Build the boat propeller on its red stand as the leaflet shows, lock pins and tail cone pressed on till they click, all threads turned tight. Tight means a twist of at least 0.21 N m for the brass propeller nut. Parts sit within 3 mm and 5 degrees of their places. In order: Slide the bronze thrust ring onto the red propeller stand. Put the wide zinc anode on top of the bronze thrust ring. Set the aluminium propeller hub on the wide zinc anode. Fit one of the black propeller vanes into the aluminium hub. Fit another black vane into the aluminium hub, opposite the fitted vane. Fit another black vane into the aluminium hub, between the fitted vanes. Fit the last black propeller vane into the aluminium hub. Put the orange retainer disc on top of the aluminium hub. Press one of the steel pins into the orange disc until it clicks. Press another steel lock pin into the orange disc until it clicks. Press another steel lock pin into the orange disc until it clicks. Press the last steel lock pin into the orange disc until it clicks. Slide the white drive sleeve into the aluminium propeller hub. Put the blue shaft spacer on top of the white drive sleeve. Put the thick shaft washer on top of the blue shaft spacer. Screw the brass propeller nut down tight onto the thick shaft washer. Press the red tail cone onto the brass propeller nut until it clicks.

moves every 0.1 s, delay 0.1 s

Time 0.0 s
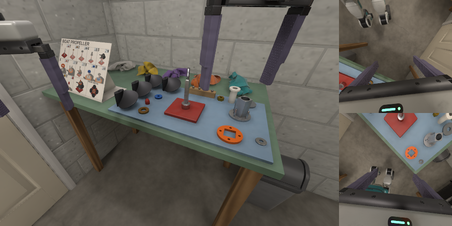C535 R533530315500600500598500518128e591481270 L422547317500600500402500482128e393493249 E489535

hold
E508509
E525529
E541549
E544553
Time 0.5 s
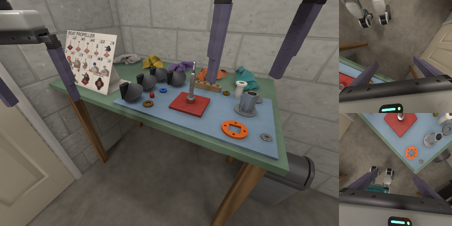C539 R538529313500600500599500513128e593480265 L427545321500600500401500487128e394492255 E492539

E531537
hold
hold
hold
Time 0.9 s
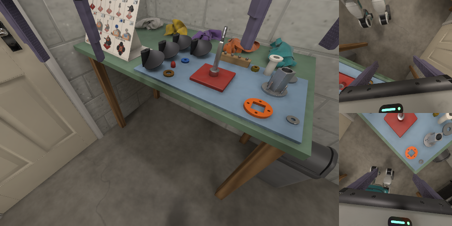C548 R549525309500600500600500500128e597476254 L440542332500600500400500500128e399488270 E500548

hold
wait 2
L500494500
L500488500
L500485500
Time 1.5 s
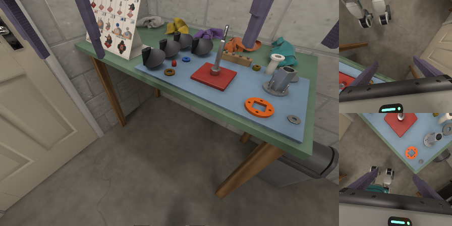C548 R550525309500600500600500499128e597476254 L440539332500600500400500501128e400487270 E500548

L500486500
L500489500
L500493500
hold
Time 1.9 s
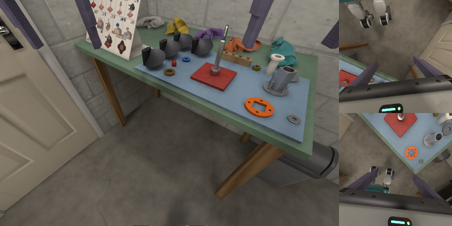C548 R550525309500600500600500499128e597476254 L440534332500600500400500501128e401486270 E500548

hold
hold
B503500504
B511500515
B522501530
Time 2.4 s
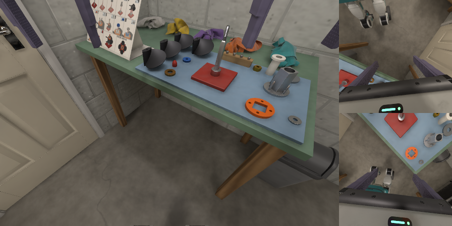C548 R549525309500600500600500499128e597476253 L440534332500600500400500501128e401486271 E500548

B533501545
R498501502 L498501501 B542502557
B548503565
B551503568
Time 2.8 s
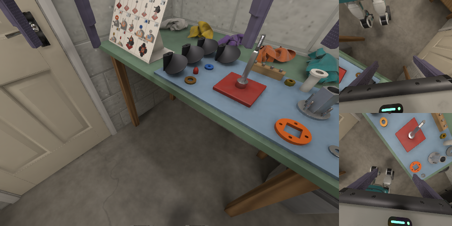C548 R549525309500600500600500499128e598476249 L440534332500600500400500501128e402486270 E500548

R499500501 L499501500 B550503568
B547503564
B541502556
B532502545
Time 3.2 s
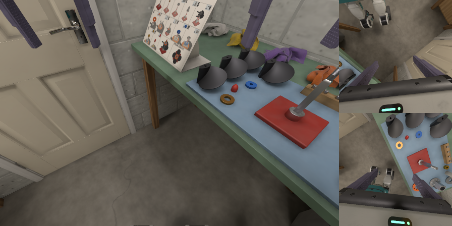C548 R549525309500600500600500499128e597476254 L440534332500600500400500501128e401486270 E500548

L501499499 B522501531
R501499498 L501499499 B510500515
R502499498 L502499500 B503500500
B502500488
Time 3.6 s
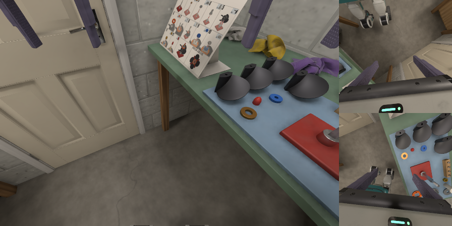C548 R550525309500600500600500499128e597476254 L440534332500600500400500501128e401486270 E500548

B506500478
R500501501 L500501501 B510500470
L501501501 B514499461
R501500500 B516499452
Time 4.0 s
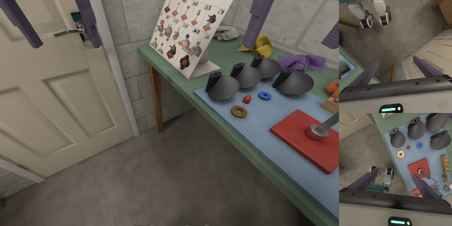C548 R550525309500600500600500499128e598476254 L440534332500600500400500501128e402486271 E500548

B518499445
B520499439
B522499433
L501500501 B524499427
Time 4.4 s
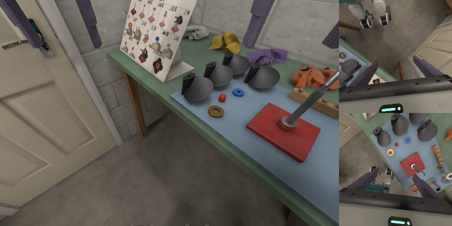C548 R550525309500600500600500499128e598476254 L440534332500600500400500501128e402486271 E500548

B525498424
R501500499 B525498422
R501500499 B525498421
B525498421
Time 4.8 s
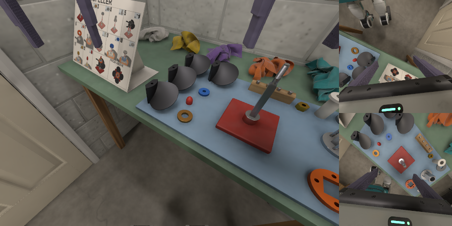C548 R550525309500600500600500499128e598476254 L441534332500600500400500501128e402486271 E500548

B525498423
B525498425
B523499429
R500500500 B521499434
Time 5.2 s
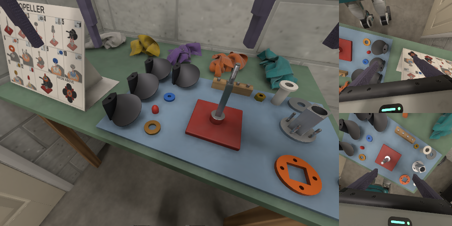C548 R550525309500600500600500499128e597476255 L441534332500600500400500501128e400486267 E500548

B519499440
B517499446
B515499454
B512500463
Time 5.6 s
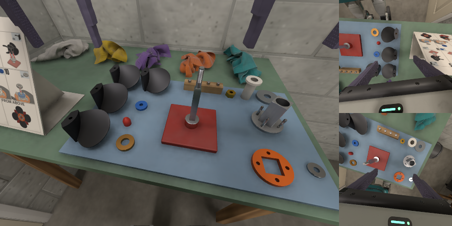C548 R550525309500600500600500499128e598476254 L441534332500600500400500501128e402486271 E500548

R499500500 L499500499 B509500472
B506500481
L499499499 B503500491
R499500500
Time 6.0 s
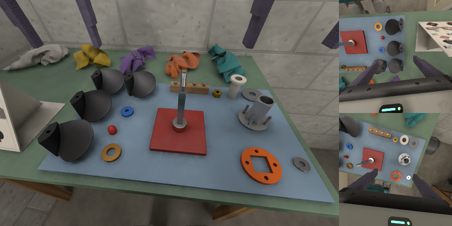C548 R550525309500600500600500499128e598476254 L440534332500600500400500501128e401486271 E500548

hold
L499500500
hold
hold
hold
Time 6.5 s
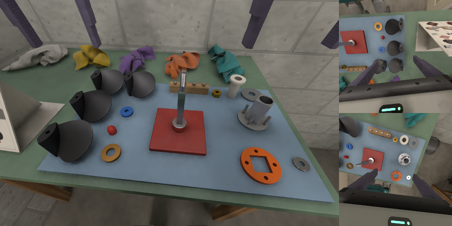C548 R549525309500600500600500499128e597476254 L440534332500600500400500501128e401486271 E500548

R504506505499505500497e503505506 L504507492498496500494
R508512511497512500490e505510513 L509516482496492500480
R513521518495520501500 L514526471494487499500
R518528524494527502483 L519533462492483498466
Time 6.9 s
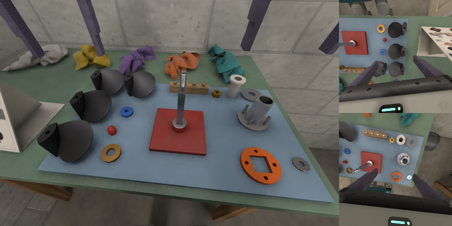C548 R553531313499600496598500482128e599480259 L444541324500600495401500489128e398487269 E500548

R520532528493531502500 L521537457490481498500e488505493
R520533530493532503494e505520521 L522539456490480497467e489505493
R520533530494533504500e508524520 L523539456490480496500e487506493
R520533530495533504493e511527519 L523538456491480495488e485510495
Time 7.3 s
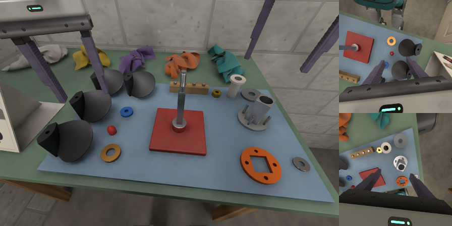C548 R560543325491599488582500443104e600485265 L452556308506598484407500464079e394488267 E500548

R519533531496532505500e511527517 L523538457491481495500e481519499
R519533532496532506493e511529515 L521537461492482495497
R519532532497532507500e511528512 L514535475495488496500
R518533530498530506497e512529509 L508531488497494497500e492517506
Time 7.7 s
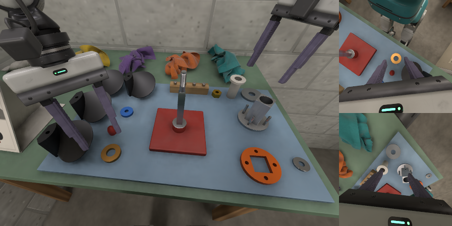C548 R569558338477597488544499410091e604498273 L461572290518595476420500440063e388494265 E500548

R513536523499523505500 L503521495e494515507
R508537515500514503500 L500511499
R504533506501506501500 L500505500
R501528501
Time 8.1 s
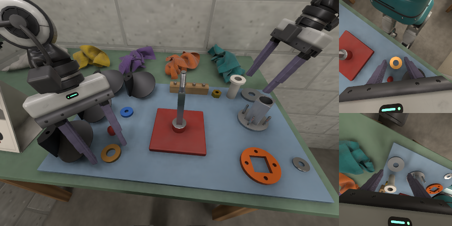C548 R574573347468595494515499401088e608509277 L462580288521595475422500437063e385499268 E500548

R499518500
R500509501
R500504500 L500500500
R500502500
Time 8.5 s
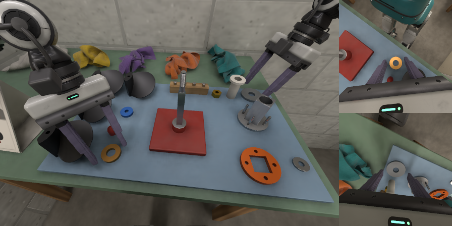C548 R574581347468595495515500401088e610512277 L462581288521595475422500437063e385500268 E500548

hold
hold
R500500500 L500506501
L500511501
L500510500
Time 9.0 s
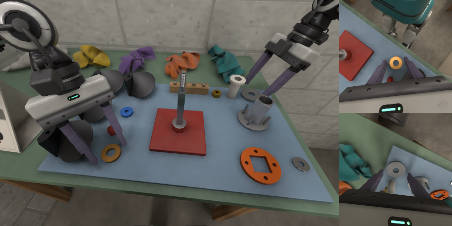C548 R574581347468595495515500401088e610512277 L462583289520595475422500437063e386501269 E500548

L500507500e499506502
Le498505501
hold
hold
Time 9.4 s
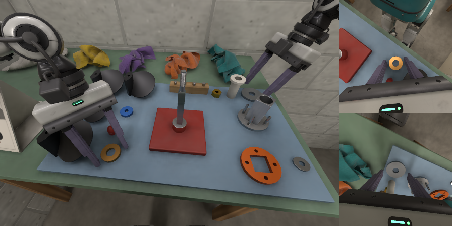C548 R574580347468595495515500401088e610512277 L462585289520595475422500437063e385502269 E500548

hold
L500500500500500500460
L500500500500500500460
L500500500500500500460
L500500500500500500460
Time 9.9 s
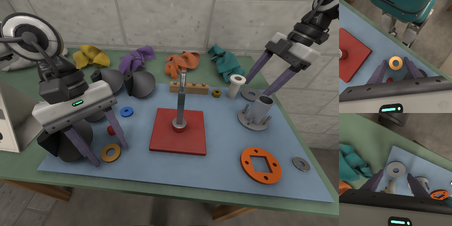C548 R574581347468595495515500401088e610512277 L462585289520595475422500437049e385502269 E500548

L500500500500500500490
L500500500500500500490
L500498500500500500490
L501490500
L503479501500499500500
L509466504500497500500
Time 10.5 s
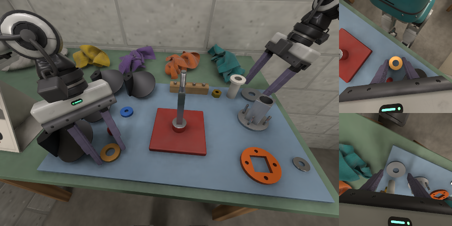C548 R574581347468595495515500401088e610512277 L462582289521595475422500437049e385501268 E500548

L517457507500494500500
L526454511500491500500e521476502
L533456513500489500500e528474505
L536458515500489500500e530476506
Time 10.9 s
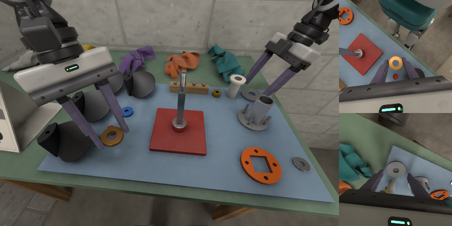C548 R574581347468595495515500401088e610512277 L469566292522595477428500431049e390494268 E500548

L537458515500488499500e531479505
L536458515500488499500e532480503
L536458515500488499500e533481503
L537458515500488500500e535482502
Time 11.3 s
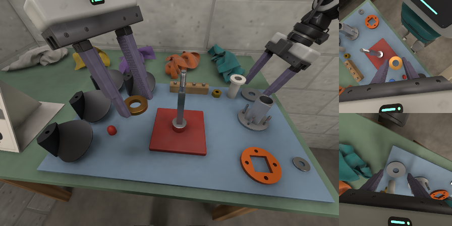C548 R574581347468595495515500401088e610512277 L485547298526595481441500419049e404484270 E500548

L536459515501488500500e537484501
L534465515501489499500e535488501
L531474513500490499500e532492502
L522495510500492499500
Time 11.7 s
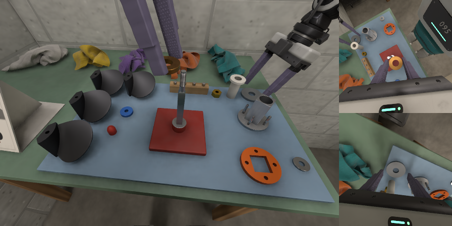C548 R574581347468595495515500401088e610512277 L503528305529595486458500409049e424476272 E500548

L513513505
L504516502500498500500
L501509501500499500500
L500504500
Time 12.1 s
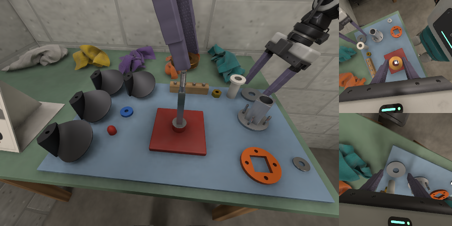C548 R574581347468595495515500401088e610512277 L508531307530595488464500407049e426477273 E500548

L499502500
hold
hold
hold
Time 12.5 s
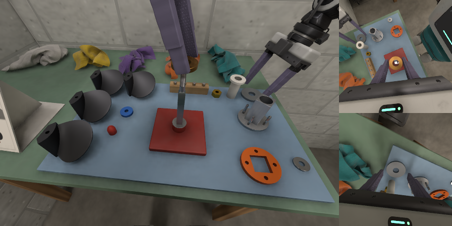C548 R574581347468595495515500401088e610512277 L508533307530595488464500407049e425477273 E500548

R500506500 L500506500
R500511500 L500513500
R500511500 L500519501
R500507500 L500522500e497502502
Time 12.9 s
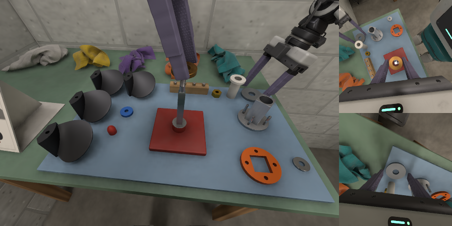C548 R574584347468595495515500401088e611513277 L508536307530595488464500407049e425478274 E500548

L500522500
L500518500
L499516500
L500516500
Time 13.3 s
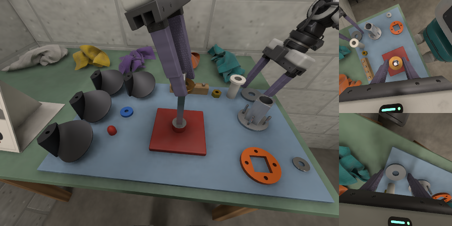C548 R574585347468595495515500401088e611514277 L508547307530595488464500407049e423480276 E500548

L500520500
L500525500
L500530500
L500534500e500506506
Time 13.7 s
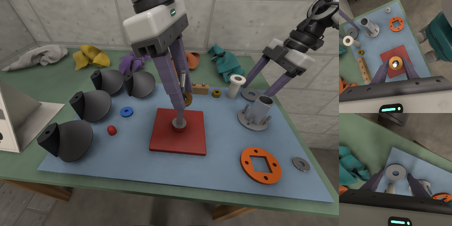C548 R574585347468595495515500401088e611514277 L508558307530595488464500407049e423483279 E500548

L500534500
L500532500
L500525500501500500500
L500517500
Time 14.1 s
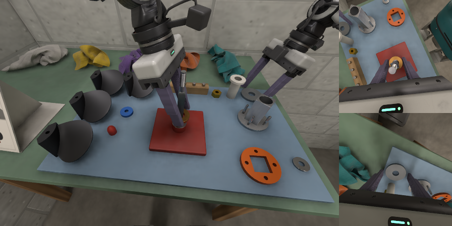C548 R574585347468595495515500401088e611514277 L508571307531595488464500407049e423486282 E500548

L500511500
L500507500
L500503500
hold
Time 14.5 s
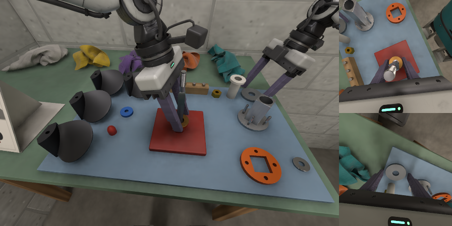C548 R574585347468595495515500401088e611514277 L508575307531595489464501407049e423487283 E500548

hold
R500500500500500500460 L500500500500500500511
R500500500500500500460
R500500500500500500460
hold
R500500500500500500460
R500500500500500500490
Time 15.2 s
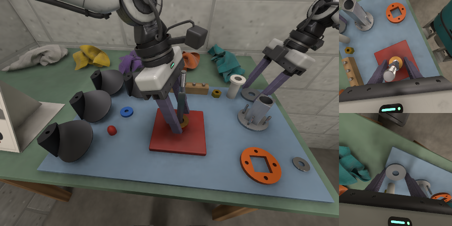C548 R574585347468595495515500401071e611514277 L508575308531595489464501407060e423487283 E500548

R500494500500500500490 L499495500
R500483500500500500490 L498484500
R499467500 L488475498500499501500
R500450500e491481499 L470472495501497504500e481484478
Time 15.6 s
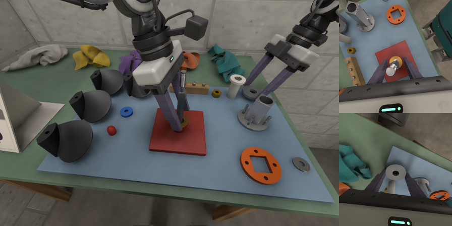C548 R574580347468595495515500401071e610513277 L507570307530595489464500407060e423487282 E500548

R495443497e489477498 L453477492502496505504e471483471
R486444492e490476496 L443487491502495506500e464489470
R473452485 L439495490501494507506e459500475
R460464478 L438497490501494508500e455512479
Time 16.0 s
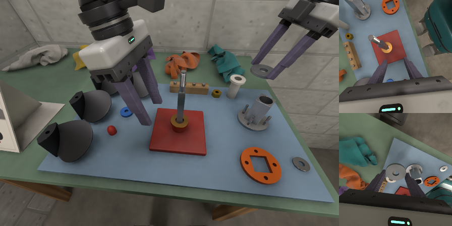C548 R570557345468595496515500401071e607504275 L486562304524597494471501404060e410481270 E500548

R454473473 L438496490501495508500e454520481
R452475472 L437496490501495508500e456524480
R451474472 L437496491501494508505e459526479
R451474472 L437496491501494509500e463528477
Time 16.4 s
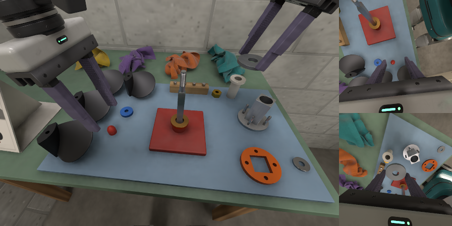C548 R547543332468595495515500401071e604493270 L455560300513599498480500402071e385492258 E500548

R451474472 L437497490501494509500e468528476
R451475473 L439497490500494508500
R451474473 L451504492500496507500e478527483
R452475472 L469517495500498505500e486524492
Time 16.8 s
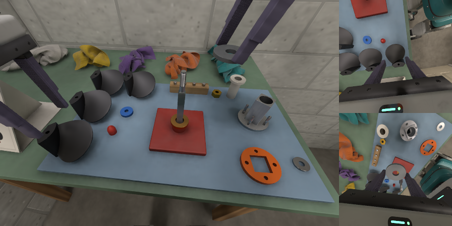C548 R525532320468595495515500401071e596485268 L430560296503600500488500401071e372505248 E500548

R454479473 L484520498500498504503
R457485475 L494514499500499502503
R466497481e483490498 L499508500499500501503
R479513488e493496499 L500504500499500500503
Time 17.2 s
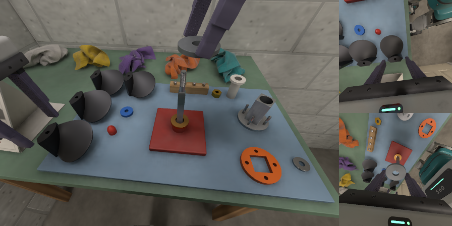C548 R508525310468595495515500401071e588479268 L426566295500600500490500401073e369509247 E500548

R491519495e501501502 L501501501500500500500
R498514499e503503502
R500507500 L500500500
hold
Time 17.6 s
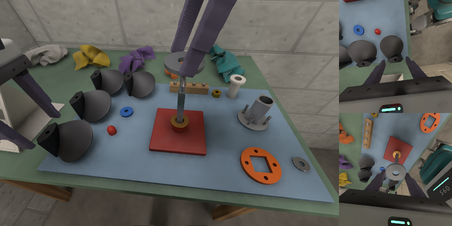C548 R504532308468595495515500401071e586479268 L426566295500600499490499401074e369509247 E500548

R501500500
R501500501
hold
hold
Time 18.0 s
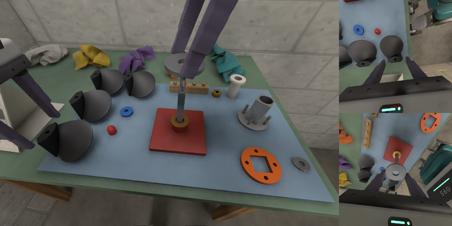C548 R504533308468595495515500401071e587479268 L426566295500600499490499401074e369509247 E500548

hold
R500506499
R500515499
R501521500
R501523500
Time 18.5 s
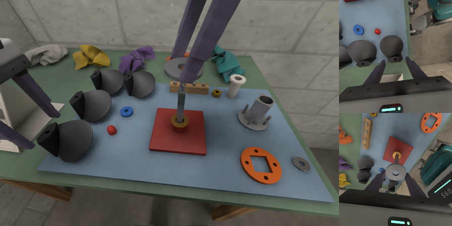C548 R504536308468595495515500401071e587480269 L426566295500600500490500401074e369509247 E500548

R500522500
R500518500e503502502
R500516500e502502501
R500518499e502504503
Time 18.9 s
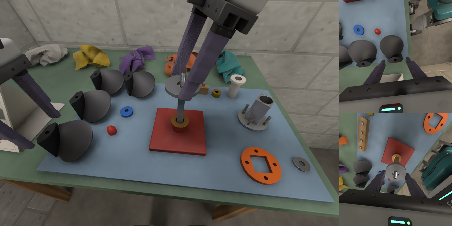C548 R504547308468595495515500401071e589483270 L426567295500600500490500401074e369509247 E500548

R500526500e503506505
R500533500e503507507
R500536500e502509508
R501535500e501509508
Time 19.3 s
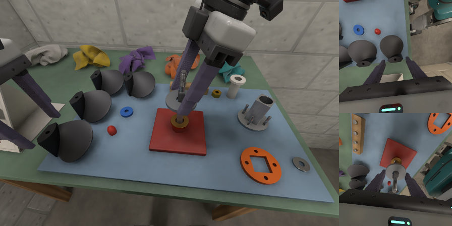C548 R504557308468595495515500401071e590485273 L426567295500600500490500401074e369509247 E500548

R500528500e500507507
R500520500e500505505
R500513499e500504503
R500508500e500502502
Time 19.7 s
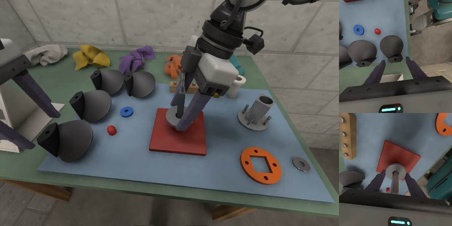C548 R504571308468595495515500401071e590489276 L426566295500600499490500401074e369509247 E500548

R500504500e500500501
hold
hold
R500500500500500500513
hold
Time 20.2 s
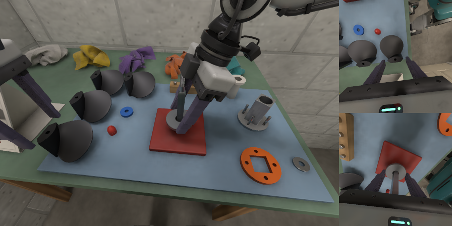C548 R504573308468595495515500401071e590489277 L426567295500600500490500401074e369509247 E500548

hold
hold
R501499500
R501491500
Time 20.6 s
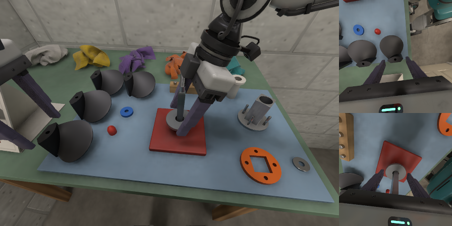C548 R504573308468595495515500401084e590489277 L426567295500600499490499401074e369509247 E500548

R503480500500499500496
R517473502500495498500
R533471505501490495490
R546479507502486493500e516500488
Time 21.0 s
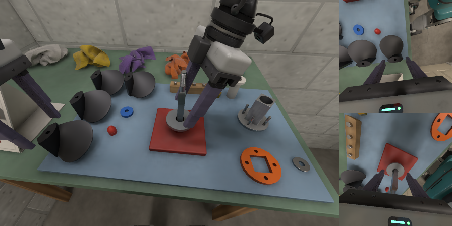C548 R510564308470595494521500402074e592488274 L426567295500600500490500401074e369509247 E500548

R555488509503484491494e517502488
R559493510503483491500e519505489
R559493510503483491494
R559493510504483491500
